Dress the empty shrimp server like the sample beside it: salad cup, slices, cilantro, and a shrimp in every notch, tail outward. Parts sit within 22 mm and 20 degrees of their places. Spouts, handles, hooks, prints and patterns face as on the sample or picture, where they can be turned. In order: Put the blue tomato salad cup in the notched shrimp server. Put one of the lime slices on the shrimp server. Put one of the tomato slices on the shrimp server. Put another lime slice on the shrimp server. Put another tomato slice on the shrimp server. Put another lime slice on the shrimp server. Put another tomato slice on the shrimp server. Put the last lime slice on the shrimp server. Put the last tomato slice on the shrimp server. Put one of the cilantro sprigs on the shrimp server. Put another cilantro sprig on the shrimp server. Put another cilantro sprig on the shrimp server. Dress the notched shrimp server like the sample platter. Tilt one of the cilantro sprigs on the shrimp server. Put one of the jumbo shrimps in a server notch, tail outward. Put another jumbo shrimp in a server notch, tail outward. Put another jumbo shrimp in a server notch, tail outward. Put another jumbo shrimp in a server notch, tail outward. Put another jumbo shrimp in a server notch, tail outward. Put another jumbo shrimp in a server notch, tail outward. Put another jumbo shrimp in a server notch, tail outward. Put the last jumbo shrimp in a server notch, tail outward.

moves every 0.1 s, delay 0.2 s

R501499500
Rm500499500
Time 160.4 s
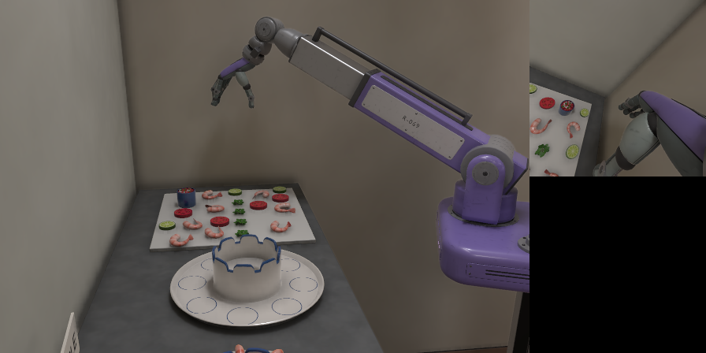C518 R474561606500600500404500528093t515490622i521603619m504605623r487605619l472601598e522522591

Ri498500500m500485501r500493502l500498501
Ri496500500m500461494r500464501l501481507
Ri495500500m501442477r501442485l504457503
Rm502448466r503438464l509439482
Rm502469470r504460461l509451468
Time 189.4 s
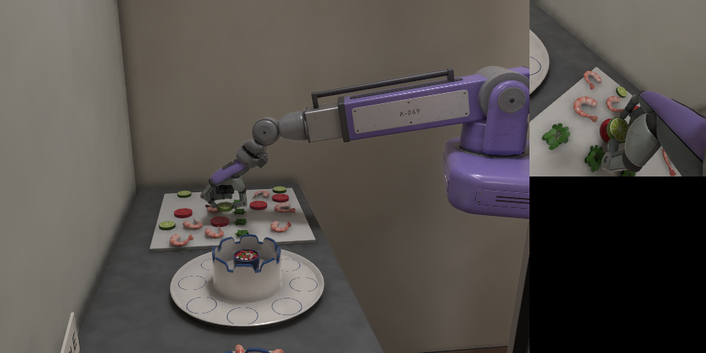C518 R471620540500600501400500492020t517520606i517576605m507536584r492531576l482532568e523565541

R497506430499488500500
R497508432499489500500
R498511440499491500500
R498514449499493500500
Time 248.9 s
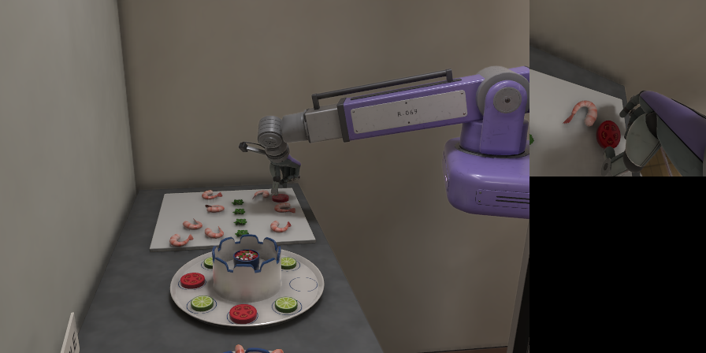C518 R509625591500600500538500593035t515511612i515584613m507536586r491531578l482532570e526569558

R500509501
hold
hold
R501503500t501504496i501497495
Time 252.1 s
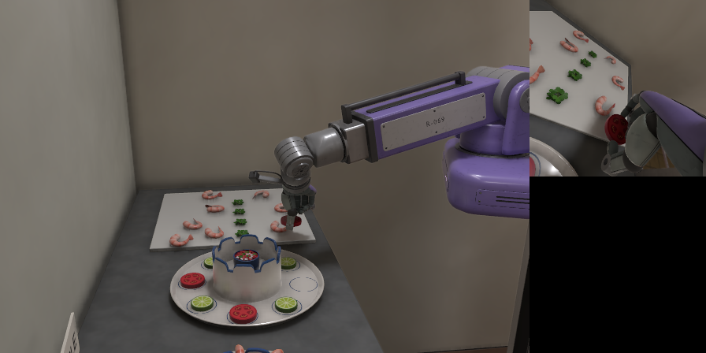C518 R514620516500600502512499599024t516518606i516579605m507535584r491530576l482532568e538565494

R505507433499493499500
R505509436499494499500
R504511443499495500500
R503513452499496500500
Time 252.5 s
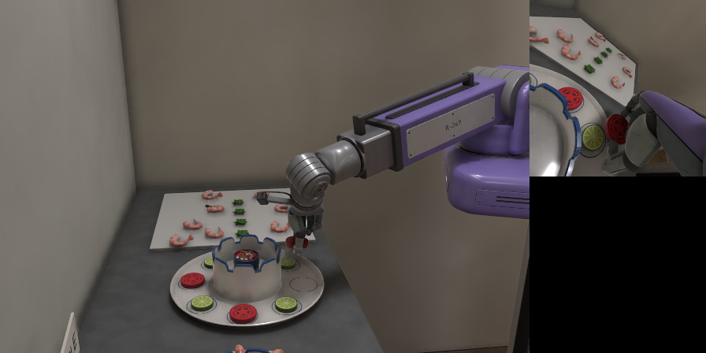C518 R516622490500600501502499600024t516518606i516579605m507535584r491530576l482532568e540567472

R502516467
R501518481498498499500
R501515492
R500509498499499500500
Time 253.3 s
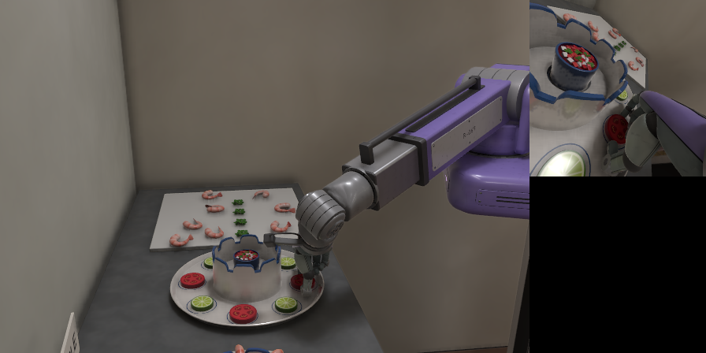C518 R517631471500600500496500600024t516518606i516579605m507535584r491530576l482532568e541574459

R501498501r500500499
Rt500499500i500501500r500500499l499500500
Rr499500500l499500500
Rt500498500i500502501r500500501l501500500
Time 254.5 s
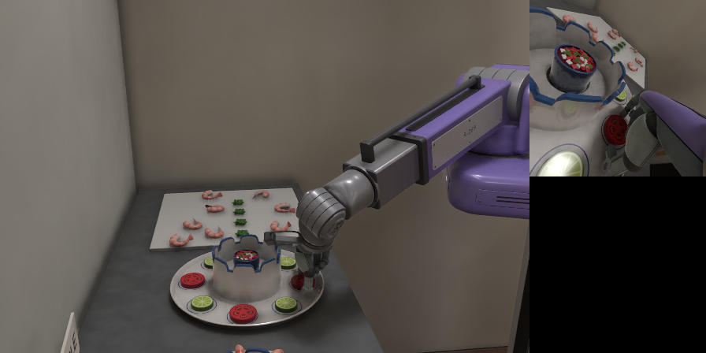C518 R517629471500600500496500600032t515512610i515583611m507535585r491531577l482532569e541573459

R501484501i500499499l501501501
Rm500500501
hold
Rl500500501
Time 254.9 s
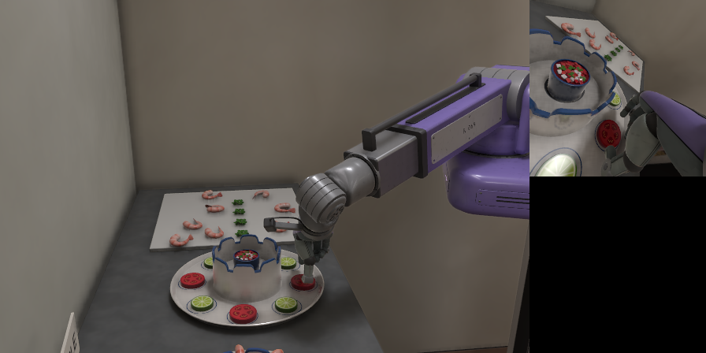C518 R517623471500600500496500600033t515512610i515583611m507536586r491531578l482532570e541568460

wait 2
Rt500499502i501503503m499502504
Rt501493507i503510508m498514520
Rt500486511i505516509m498535533
Rt500482509i505514506m500556531
Rt499485505i506510501m501550517
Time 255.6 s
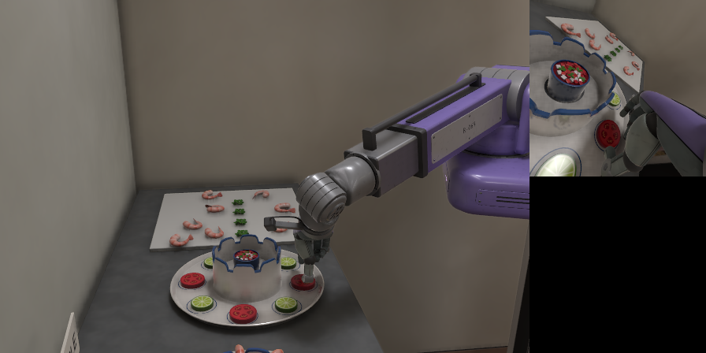C518 R517623471500600500496500600043t516508615i517589616m505543599r491531578l482532570e541568460

Rt502491501i505506499m502537504
Ri503503499m501518499
Rt500499500
R500498502t498503500i500499500m500498499
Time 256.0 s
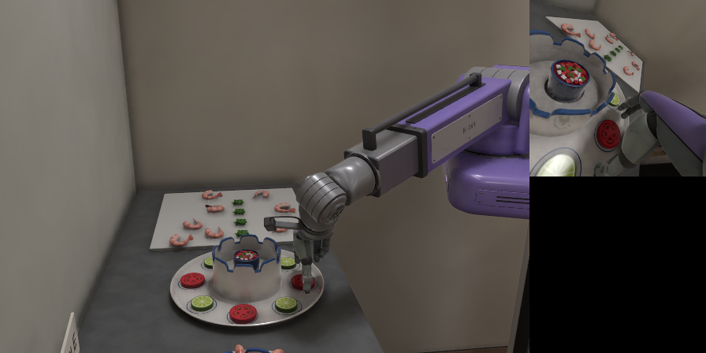C518 R517623471500600500496500600093t516491622i523603619m506600624r491531578l482532570e541568460

R498491507498500501500t498507500i500496502m500493500
R495485515497500501500t499510500i500493502m500490500
R490485532494499500500t500511500i500491503m500489500
R485489548492496498500t500511500i500493502m500489500
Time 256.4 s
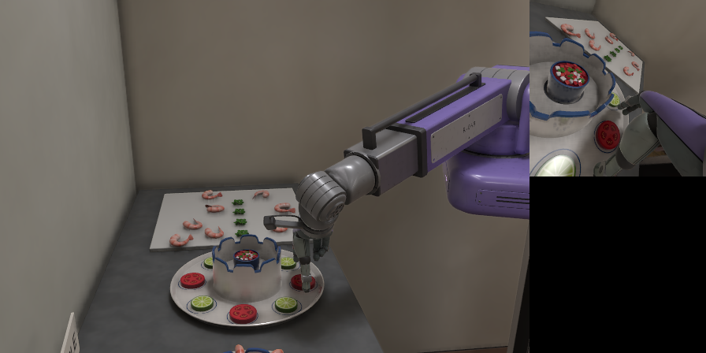C518 R516621473499600499496501600090t515495622i524601620m506599623r491531578l482532570e541565463

R481494560490492497500t500511500i500494502m500489500
R479497564489488497500t500510500i500493501m500489500
R478498566489485498500t500508500i500491501m500489500
R478499566490482499500t500506500i500489500m500495500
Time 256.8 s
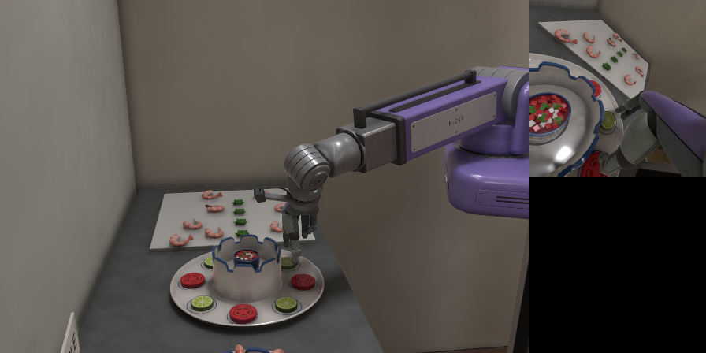C518 R510618491503599487490513599066t515508622i524592622m506586623r491531578l482532570e537560486

R478499566492479501500t500505500i500489500m500495500
R477499565494477503500t500505500i500491500
R478499565496476505500t500505500i500496500
R478499565499475507500t500497500
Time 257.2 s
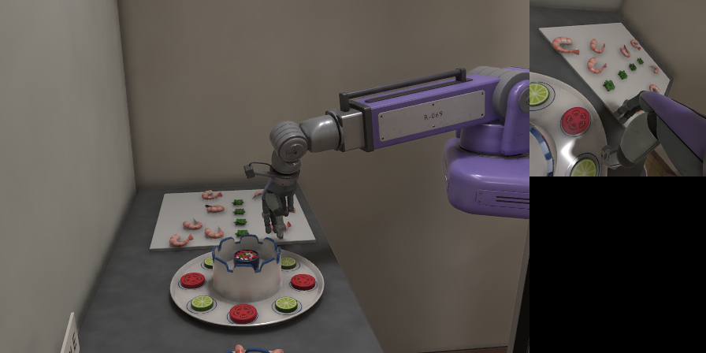C518 R501617516510596475466527590047t515516622i524579623m506577623r491531578l482532570e534558513

R479499565502475508500t500502499i500496500m500495499r500499497l501500499
R479499564505476509500t500498500i500499500m500499500r500500499l500501500
R479499564507477509500t500503500
R479499563509479509500t500504500i500498500m500499500l500500501
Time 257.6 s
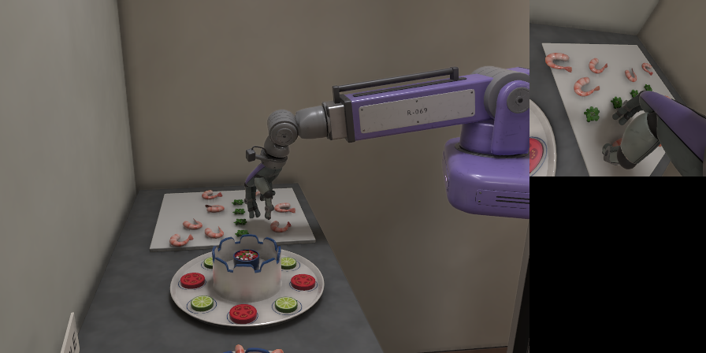C518 R493617541510597477437524573041t515518622i524574623m506574622r491531578l482532570e533559537

R480499561510482509500t500502500i500501500m500501500
R481500559511485508500
R483500553510490506500
R486501544508493504500
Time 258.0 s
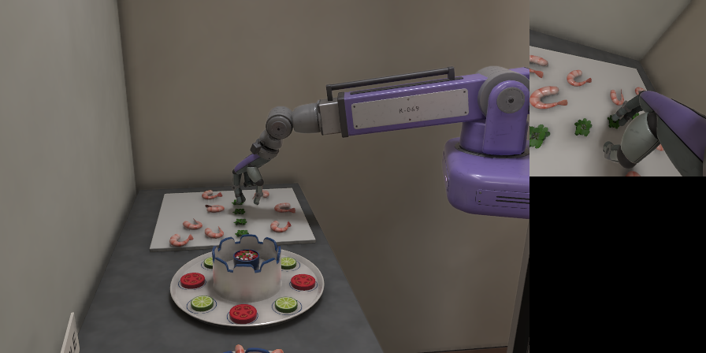C518 R483617568503600491416507553039t515521622i524575623m506574623r491532578l482532570e532561555

R489503532506496503500
R493504522504497502500
R496503512
hold
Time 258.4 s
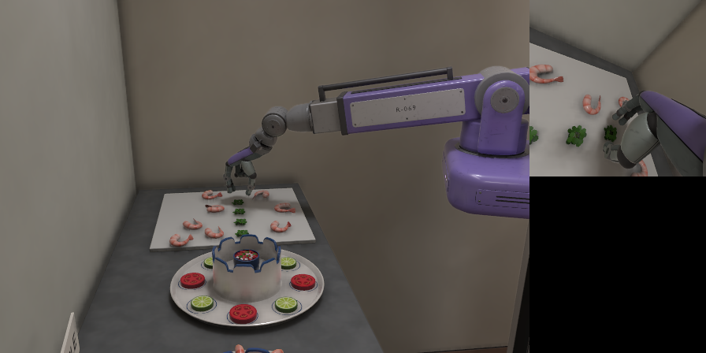C518 R479618581500600499412500548040t515520622i524576623m506575623r491532578l482532570e529564565

hold
hold
hold
hold
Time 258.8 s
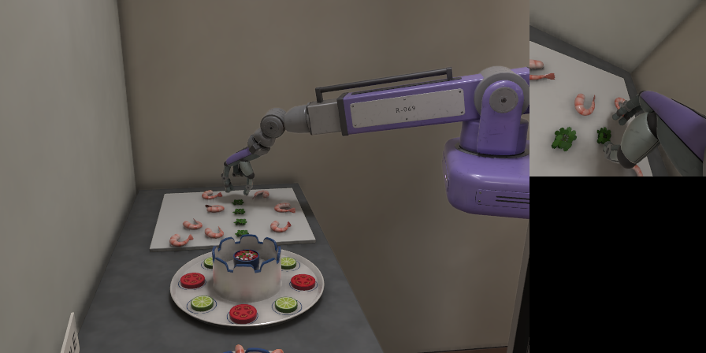C518 R478619583499600500412499547040t515520622i524576623m506575623r491532578l482532570e528564566

R501509500
R500518499
R500521499
R500516500
R501509501
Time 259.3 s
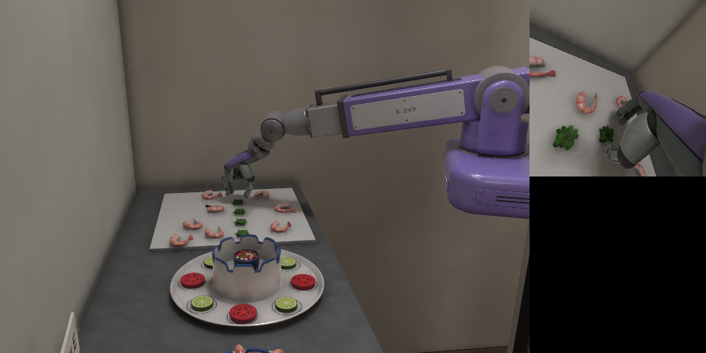C518 R478624583499600500412499547040t515520622i524576623m506575623r491532578l482532570e528569566

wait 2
Rt499501500i500498500m500499500
Rt499504500i500495500m500496500
Ri500495500
Rt500504500i500495500m500496500
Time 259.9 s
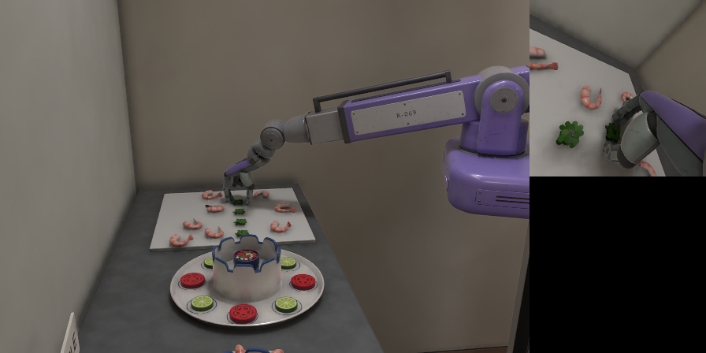C518 R478627583499600500412499547039t515520622i524575623m506574623r491532578l482532570e528571566

Rt500504500i500496500m501496500
Rt501500500i500499500m501500500
Rt500501500i500499500m501500500r500499499l501500500
Rt500501500r500499498l501500499
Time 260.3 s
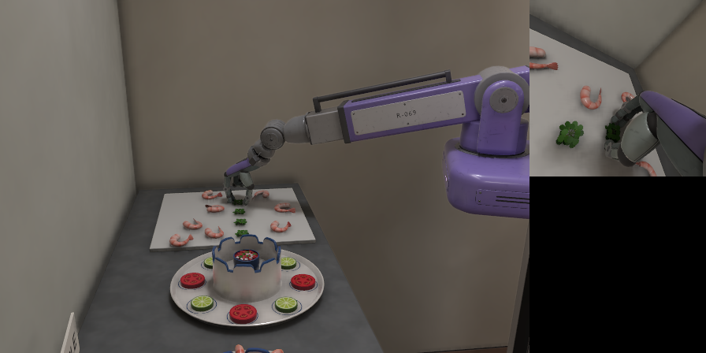C518 R478626583499600500412499547030t515524622i524569623m506569623r491532578l482532570e528571566

Ri500499500m500499500
R501500500
Rl501500499
Rt500502500i500499500
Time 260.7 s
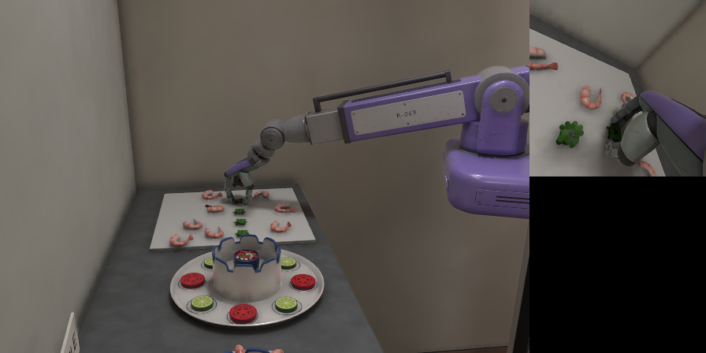C518 R478626583499600500412499547029t515524622i524568623m507570623r492531577l482532569e528571566

Rr500500499
hold
Rm499499500r500500499
hold
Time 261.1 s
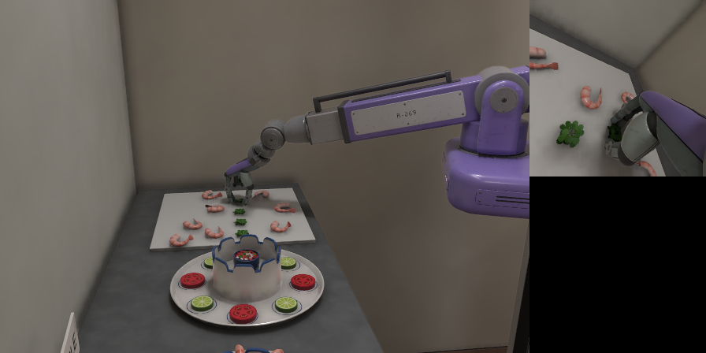C518 R478626583499600500412499547028t515525622i524567623m507569623r492531576l482532568e528571566

hold
Rt500502500m500499500
hold
hold
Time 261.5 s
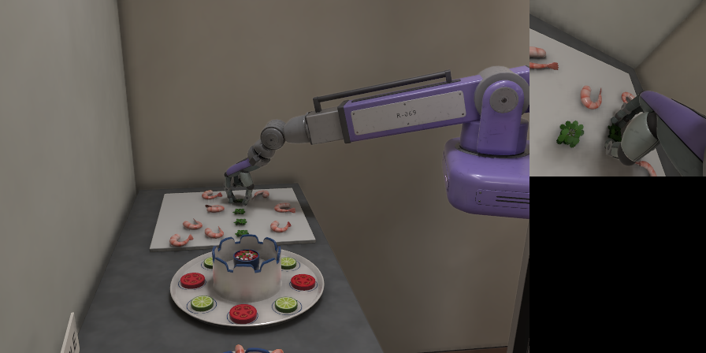C518 R478626583499600500412499547027t515525622i524567623m506568623r492531576l482532568e528571566

hold
hold
hold
R500497500
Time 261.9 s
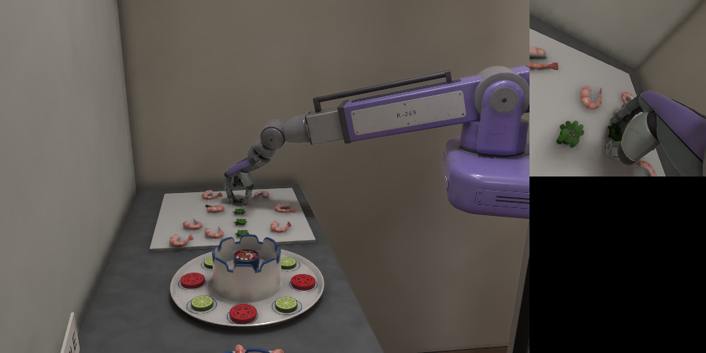C518 R478626583499600500412499547026t515526622i524567623m506568623r492531576l482532568e528571566

R500493500
R500488501
R501484501
R501483500
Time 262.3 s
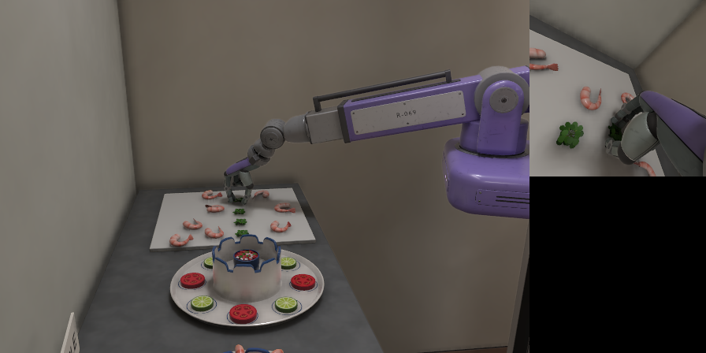C518 R478625583499600500412499547025t515527622i524567623m506568623r492531576l482532568e528569566

R501484500l500500501
R501490500
hold
hold
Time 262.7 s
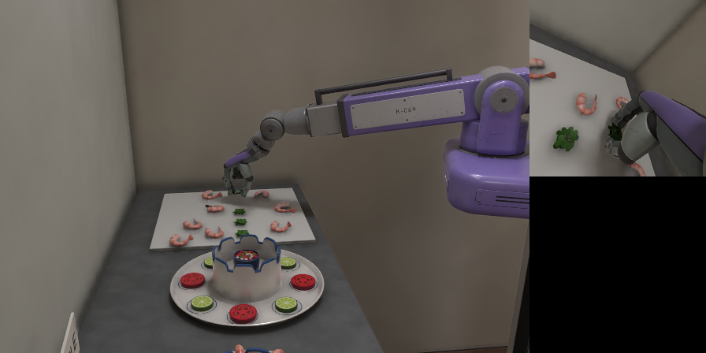C518 R478619583499600500412499547025t515527622i524567623m506568623r492531576l482531568e528564566

hold
R502497489500499500500
R504495476500496500500
R507496458500489500500
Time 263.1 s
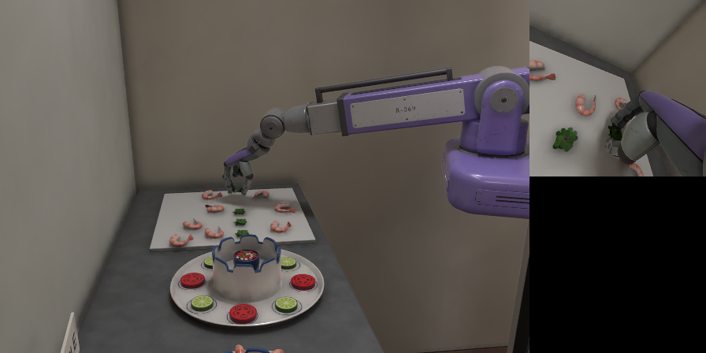C518 R478619582499600500412499547025t515527622i524567623m506568623r492531576l482531569e529564565

R509498447500482500500
R510499438500475500500
R510499434500470500500
R510500433499466500500
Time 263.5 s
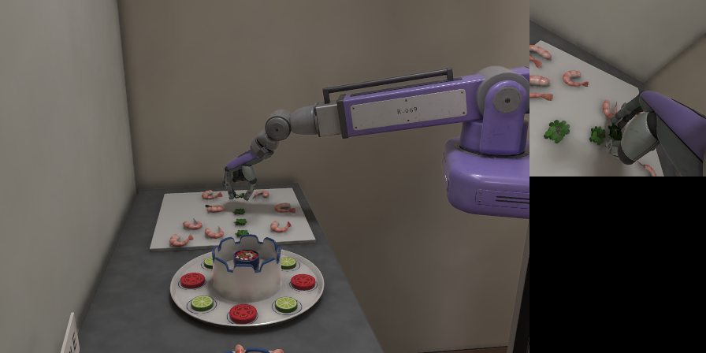C518 R481618559499600501402499522025t515527622i524567623m506568623r492531576l482531569e533563553

R511500432499464499500
R511500432499463499500
R510500432499463500500
R510500433499465500500
